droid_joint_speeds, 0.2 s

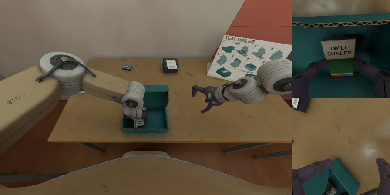R joints 84 60 -94 128 -57 -26 -69, 398 -257 172, 44 25 -86, -67 -54 -50, 86, tips 0 -23 130, 0 79 144. L joints 82 -7 -117 90 -66 -24 97, 352 44 43, 26 0 -97, 0 100 0, 50, tips 0 32 146, 0 -35 146. Torso joints 553. Base. Head 0 55. Camera 90 -3 632, 57 0 -82, 0 -100 0

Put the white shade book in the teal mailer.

[0.00, 0.00, 0.00, 0.00, 0.00, 0.00, 0.00, 0.32, 0.000, 0.000, 0.000, 0.000, 0.000, 0.000, -0.17, -0.05, -0.11, -0.27, 0.15, -0.03, -0.19, 0.72, 0.000, 0.000, 0.000, 0.000, 0.000, 0.000, 0.000, 0.000, 0.000, 0.00, 0.00, 0.00]
